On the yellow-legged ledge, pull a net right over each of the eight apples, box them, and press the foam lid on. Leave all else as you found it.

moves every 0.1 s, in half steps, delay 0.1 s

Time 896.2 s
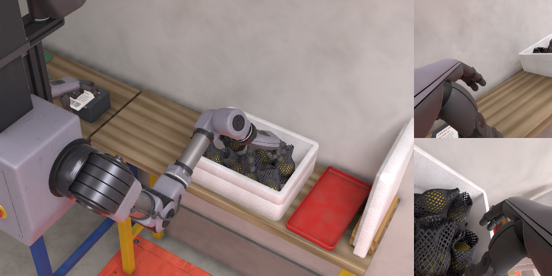C543 R559804545516598488586493551073t515503624i524590626m505591625r489540566l473538559e481786481 L421796591546588512436542436082t515502624i525405626m505405625r489460566l473462559e340795509

R496462505510478516500
R498476501505486510500
hold
hold
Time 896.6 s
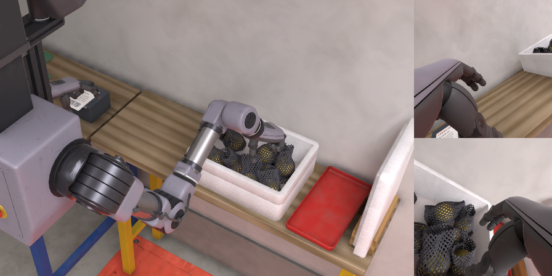C543 R558797546508600495578497562073t515503624i524590626m505591625r489540566l473538559e487786479 L421796591546588512436542436082t515502624i525405626m505405625r489460566l473462559e340795509

hold
R505504497509502505500t500499500i500502500m500501500
R511508493516504509500t500496500i500505500m500504500
R517514484525506514500t500492501i501508500m500508501
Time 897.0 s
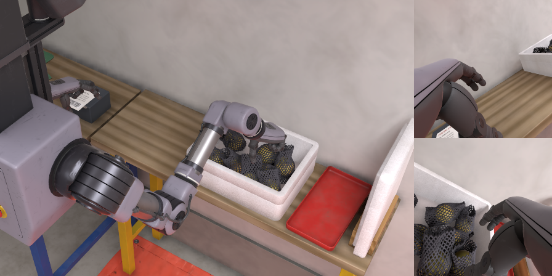C543 R559798546506600499579496562074t515502624i525591626m505591625r489540566l473538559e488786478 L421796591546588512436542436082t515502624i525405626m505405625r489460566l473462559e340795509

R518518481532506518500t500490500i501508500m500510500
R521518479536506519500t501490499i501507500m500511500
R522516477536508519500i501507499
R520514477536508519500t500496499
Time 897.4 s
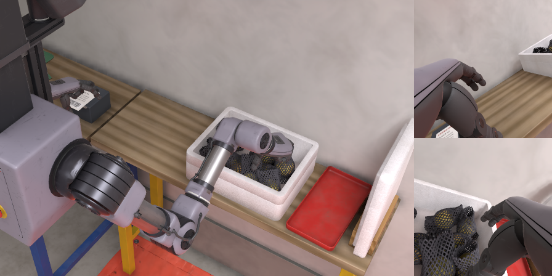C543 R563801543493597523582492556096t515490624i526603625m505605625r489540566l473538559e497790462 L421796591546588512436542436082t515502624i525405626m505405625r489460566l473462559e340795509

R516514476535508521500
R516514476535506521500
R514512475535506521500
R514512473535506521500
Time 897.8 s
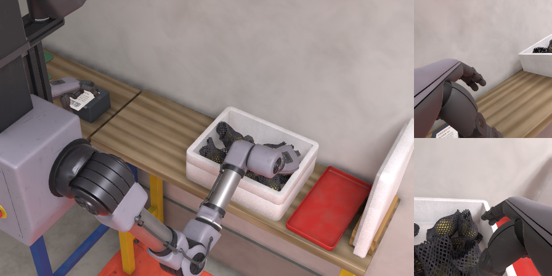C543 R565804539481586547586492550096t515488623i526605625m505606625r489540566l473538559e503790444 L421796591546588512436542436082t515502624i525405626m505405625r489460566l473462559e340795509

R513510472535508521500
R511510470535508521500
R510508467533508521500
R511508466536508519500
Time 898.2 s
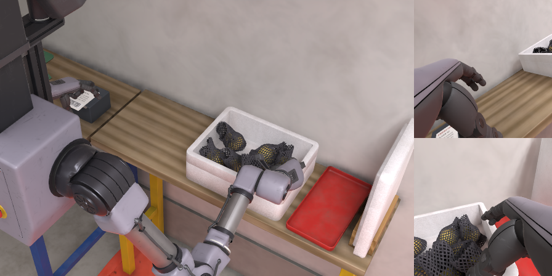C543 R567805534473569567590493544096t515488623i526605625m505606625r489540566l473538559e507788427 L421796591546588512436542436082t515502624i525405626m505405625r489460566l473462559e340795509

R512506462536508519500
R513508456534510519500
R518512449535514517500
R528516435534518512500
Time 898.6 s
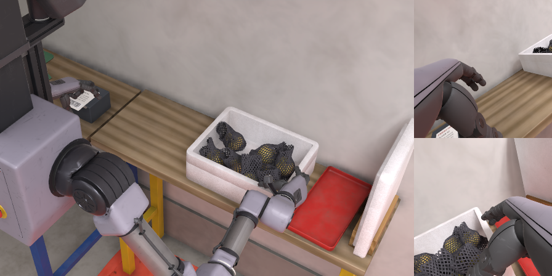C543 R570806526471546584593495535096t515488623i526605625m505606625r489540566l473538559e508783413 L421796591546588512436542436082t515502624i525405626m505405625r489460566l473462559e340795509

R538516424533520508500
R545514413532524506500
R546512410530528503500
R544508411527530502500e506466452
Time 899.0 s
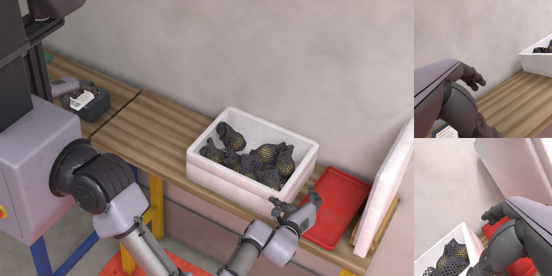C543 R579808509484525596598493518096t515488623i526605625m505606625r489540566l473538559e509777400 L421796591546588512436542436082t515502624i525405626m505405625r489460566l473462559e340795509

R547504414525532501500
R557498415522536503500
R562496419520536504500
R573488426516536503500
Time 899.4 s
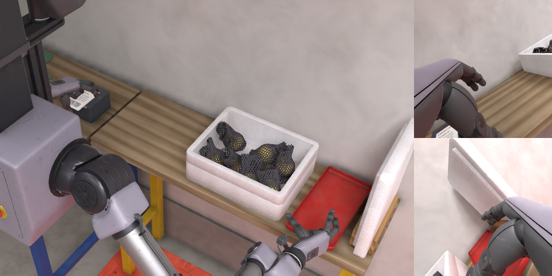C543 R590807491507509599600494493096t515488623i526605625m505606625r489540566l473538559e511770393 L421796591546588512436542436082t515502624i525405626m505405625r489460566l473462559e340795509

R585484434513534504500
R594478445511532505500
R596478454509528505500
R582478464507522504500
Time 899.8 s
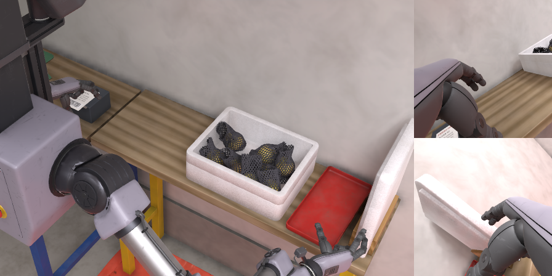C543 R609803479529502596596498471096t515488623i526605625m505606625r489540566l473538559e517766395 L421796591546588512436542436082t515502624i525405626m505405625r489460566l473462559e340795509

R560484474505516504500
R534490485
R514496496500504500500
hold
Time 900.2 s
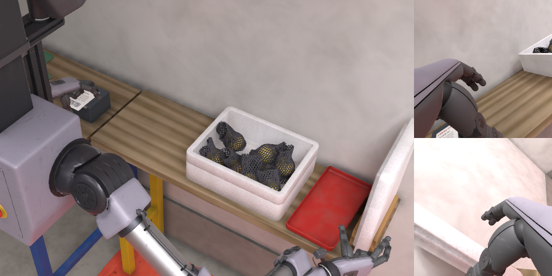C543 R618800475536500593593500464096t515488623i526605625m505606625r489540566l473538559e520765397 L421796591546588512436542436082t515502624i525405626m505405625r489460566l473462559e340795509

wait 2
R500500500
hold
Rr500499505l500499501
Rr500502526l501497515
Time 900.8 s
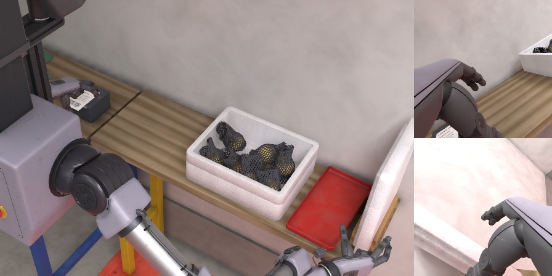C543 R618800475536500593593500464096t515488623i526605625m505606625r489539567l473538559e520765397 L421796591546588512436542436082t515502624i525405626m505405625r489460566l473462559e340795509

Rr498529551l499510539
Rr496557548l492543546
Rr495557527l487563527
Rr497533506l490548506
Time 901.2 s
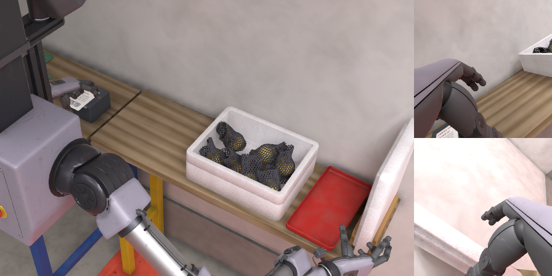C543 R618800475536500593593500464096t515488623i526605625m505606625r486579622l469562607e520765397 L421796591546588512436542436082t515502624i525405626m505405625r489460566l473462559e340795509

Rr498516498l495525494
Rr499509498l498509496
R504500507t500503501i500496501m500497500r500500498l502490504
R510500522t500506501i499493501m500493500r501493499l502490504
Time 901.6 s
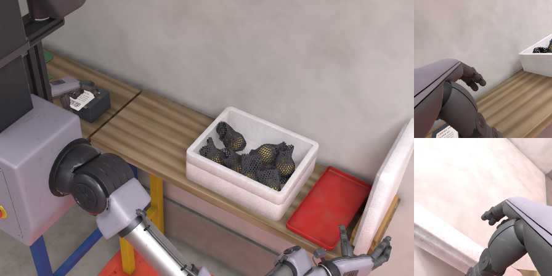C543 R618800475536500593593500464096t515488623i526604625m505606625r484604622l461599605e520765397 L421796591546588512436542436082t515502624i525405626m505405625r489460566l473462559e340795509

R517500534t500509501i499491500m500490500r501490500
R523500542t500510501i499494499m500489500r501490500l501495501
R523500542t500510500m500489500r501490500l501496500
R522500538t500511500i500496499m500490500r501489500l500498499
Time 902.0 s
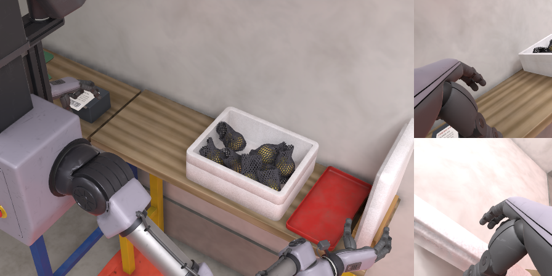C543 R622800483536500593593500464077t515500625i525592626m505592625r485590622l465583611e520770406 L421796591546588512436542436082t515502624i525405626m505405625r489460566l473462559e340795509

R518500531t500510500i499493500m500490500r500495500
R516500524t500509500i499490500m500495500r500495500
R509500517t500503500i500496500m500495500r500496500l500499499
Rt500503500i500496500
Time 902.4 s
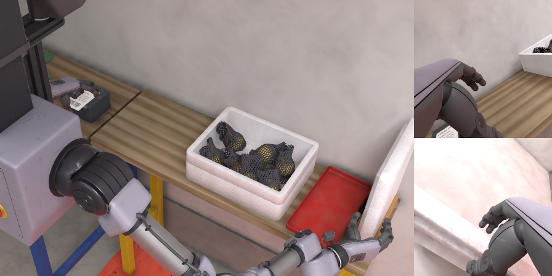C543 R625800488536500593593500464058t515511625i524583626m505583625r486583622l464583609e521773411 L421796591546588512436542436082t515502624i525405626m505405625r489460566l473462559e340795509

Rt500501500i500499500m500499500
R501502498t500506500i500497500m500499500
Rt500501500
Rt500503500m500498500
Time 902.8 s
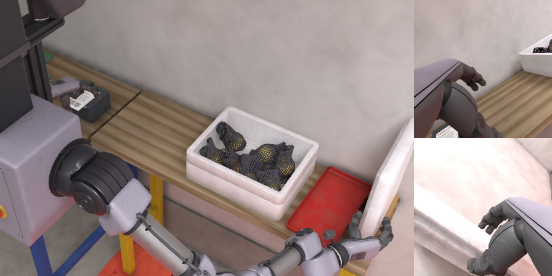C543 R625800489536500593593500464051t515514625i524581626m505581625r486581622l465581609e521773413 L421796591546588512436542436082t515502624i525405626m505405625r489460566l473462559e340795509

Ri500498500m500497500r500497500l501496500
Rt500505500i499494500m500494500r501493500l502492500
Rt500507500i499491500m500492500r501491500l502490500
Rt500510500i499490500m500490500r501490500l502490500
Rt500511500i499490500m500489500r501489500l501495500
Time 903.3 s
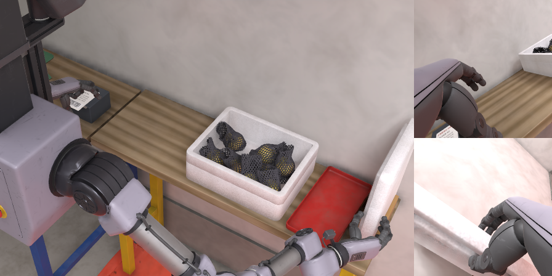C543 R625800489536500593593500464038t515520625i523573626m505573625r487573622l467572609e521773413 L421796591546588512436542436082t515502624i525405626m505405625r489460566l473462559e340795509

Rt500504500m500495500r500495500l501495500
Rt500504499i500497499m500499499r500499500l501496500
Rt501513496i500496498m500499498r500498499
Rt502521494i499492497m500497498r500497499
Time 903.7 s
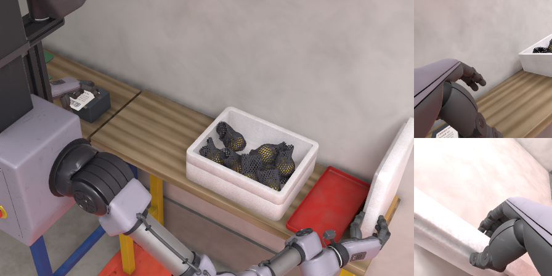C543 R625800489536500593593500464031t515523625i522568626m505569626r487568622l468565609e521773413 L421796591546588512436542436082t515502624i525405626m505405625r489460566l473462559e340795509

Rt502521494i499490497m500495498
Ri499489498m500494499
Rt501518495i499489497l500499500
Rr500497499
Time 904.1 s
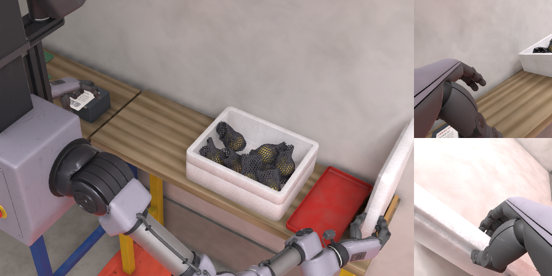C543 R625800489536500593593500464026t515527624i522568625m505568625r487567622l468565609e521773413 L421796591546588512436542436082t515502624i525405626m505405625r489460566l473462559e340795509

Rl500499500
R500496500
R500490500
R501478498
R501466498
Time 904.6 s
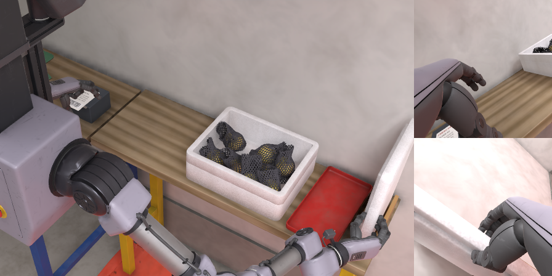C543 R625799489536500593593500464025t515527624i522567625m505567625r487566621l468564609e522771411 L421796591546588512436542436082t515502624i525405626m505405625r489460566l473462559e340795509

R502446499
R502424501
R499410504501500498500
R491408508499498496500
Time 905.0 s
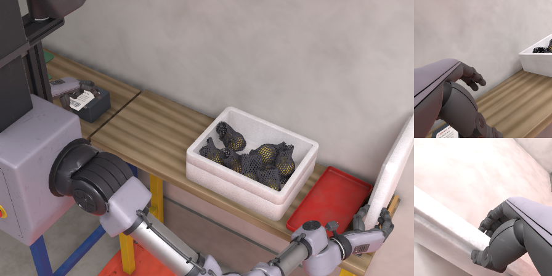C543 R626790488537500593593500463025t515527624i522567625m505567625r487566621l468564609e526764405 L421796591546588512436542436082t515502624i525405626m505405625r489460566l473462559e340795509

R470430522497498489500
R441462543494496479500
R416498556491496474500l500498500
R407518559489496474500
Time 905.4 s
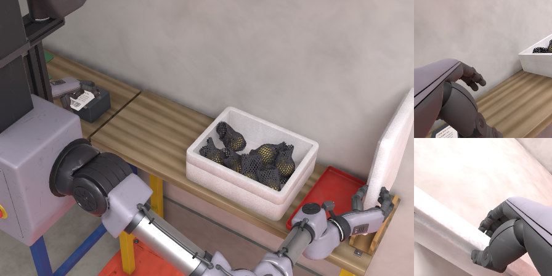C543 R617775495535500594593489465025t515527624i522567625m505567625r487566621l468564609e528756399 L421797591546588512436542436082t515502624i525405626m505405625r489460566l473462559e340795509

R411536552487498475500
R417554546483502472500
R426568536480504471500
R434574530477506472500
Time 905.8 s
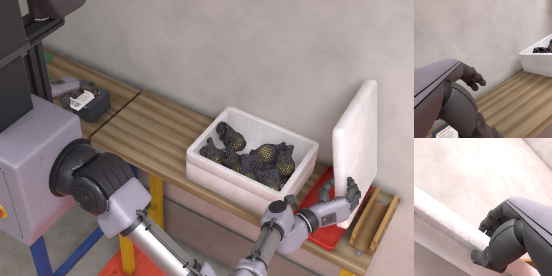C543 R600784505536504593589468467025t515527624i522567625m505567625r488566621l469563609e516774404 L421796591546588512436542436082t515502624i525405626m505405625r489460566l473462559e340795509

R435566528476504470500
R425552534478502468500
R412530540481500465500
R406508547486496464500l499498500
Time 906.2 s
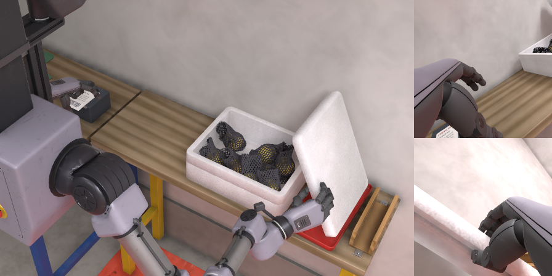C543 R585796511540512591579445472025t515527624i522567625m505567625r488566621l469563609e499788411 L421796591546588512436542436082t515502624i525405626m505405625r489460566l473462559e340795509

R405492551486494464500l499498500
R408480549486494464500l499498500
R410472548486494462500l499499500
R418468542486496462500l499499500
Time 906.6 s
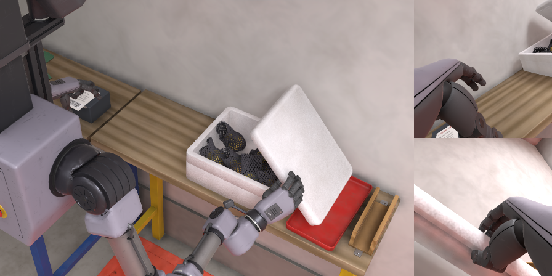C543 R569795520540512591565426481025t515527624i522567625m505567625r488566621l469563609e486795417 L421796591546588512436542436082t515502624i525405626m505405625r489460566l473462559e340795509

R423472539483496466500l499499499
R424480537479496466500l499499499
R427492534476498468500l499498500
R432500531476498470500i500491498l498499500
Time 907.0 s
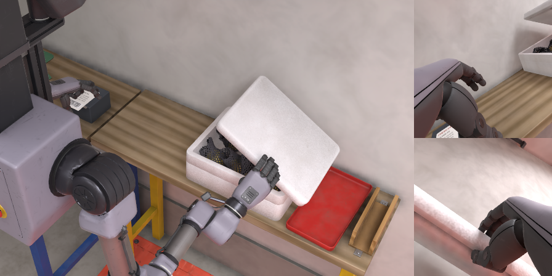C543 R552790529541514590545411493025t515527624i522567625m505567625r488566621l469563609e472799425 L421796591546588512436542436082t515502624i525405626m505405625r489460566l473462559e340795509

R436506531475500472500l498499500
R441512528473500473500l499498500
R448514526474500475500l498498500
R459512519479498479500m500496498l498498500
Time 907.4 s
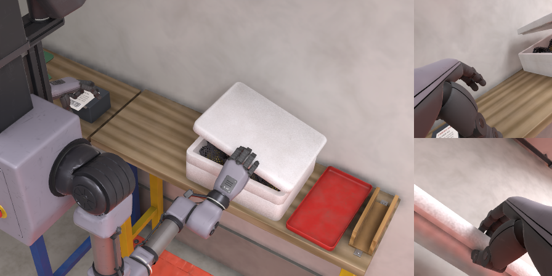C543 R539791535545522587526404510025t515527624i522567625m505567625r488566621l469563609e459800431 L421796591546588512436542436082t515502624i525405626m505405625r489460566l473462559e340795509

R473508513487498488500l498498499
R490504505495498494500l498498499
Rt501516496l498498500
Rl498500500
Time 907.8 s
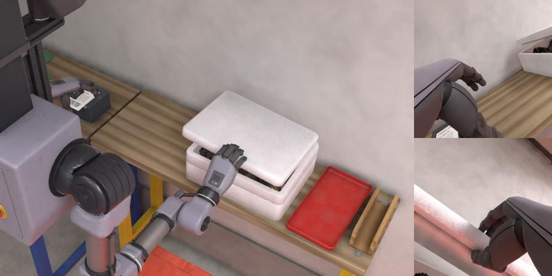C543 R533794538547526584517404521025t516527624i522567625m505567625r488566621l469563609e454800433 L421796591546588512436542436082t515502624i525405626m505405625r489460566l473462559e340795509

Rl498500500
Rl498499500
R500500500l498499500
R500508500501500498500l498499500
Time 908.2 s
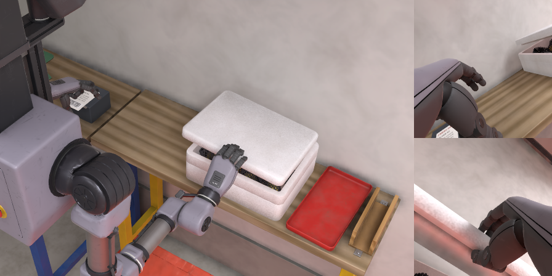C543 R533793538547526584517404520025t516527624i522567625m505567625r488566621l468564609e455800433 L421796591546588512436542436082t515502624i525405626m505405625r489460566l473462559e340795509

R502518501l498499500
R504530501499498498500t500516496m500496499l498499500
R504532501l498499500
R504528501l498498500
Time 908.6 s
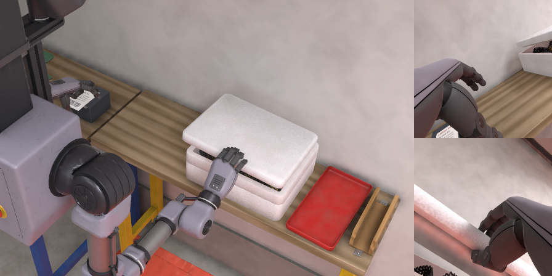C543 R533798538547526585515403521025t515527624i522567625m505567625r488566621l468564609e456800433 L421796591546588512436542436082t515502624i525405626m505405625r489460566l473462559e340795509

R502520499501500498500l498498500
R502514499l498498500
R502512499499500496500l498498500
R502512499499500496500l498498500
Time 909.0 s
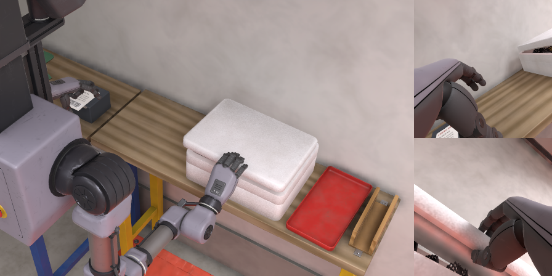C543 R534802538547525585514403521025t515527624i522567625m505567625r487566621l468564609e458801433 L421796591546588512436542436082t515502624i525405626m505405625r489460566l473462559e340795509

R500514500500500494500l498498499
R500514500500498494500l498498499
R498516499500498494500l498498500
R501516498503500497500l497500500
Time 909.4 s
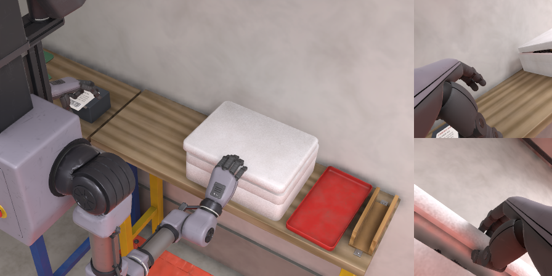C543 R534805538547523585509403522025t515527624i522567625m505567625r488566621l469563609e459801433 L421796591546588512436542436082t515502624i525405626m505405625r489460566l473462559e340795509

R498514499505500497500l497500500
R498512499505500497500l497499500
R500510500l497499500
hold
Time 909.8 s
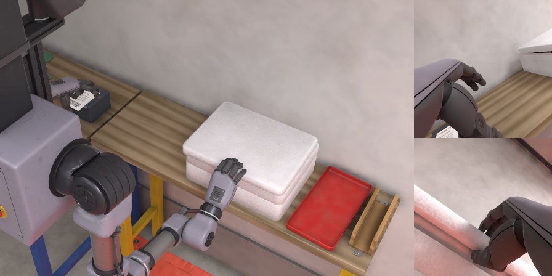C543 R534807538548520585508402519025t515527624i522567625m505567625r488566621l468564609e460801434 L421796591546588512436542436082t515502624i525405626m505405625r489460566l473462559e340795509

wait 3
Rt500508498i500495499m500498499r500499500
Rt500499500i500499500m500499500r500499500
Ri500501500m500501500r500501500l500501500
hold
Rt500501500i500501500m500502500r500502500l500502500
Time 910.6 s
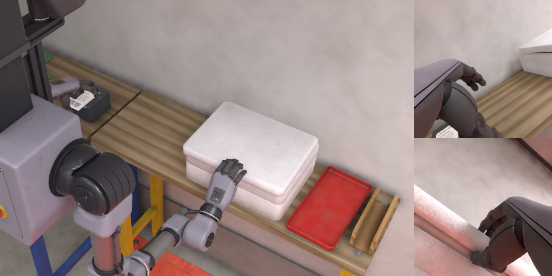C543 R534808538548520585508402519029t515524624i522568626m505568625r487566621l468564609e460801435 L421796591546588512436542436082t515502624i525405626m505405625r489460566l473462559e340795509

Rt500500499i500501500r500502500l500502500
Rt500496500i500505500m500505500r500505500l499505500
Rt499492500i501509500m500508500r499508500l498511500
Rt499489500i501510499m500509500r499510500l498511500
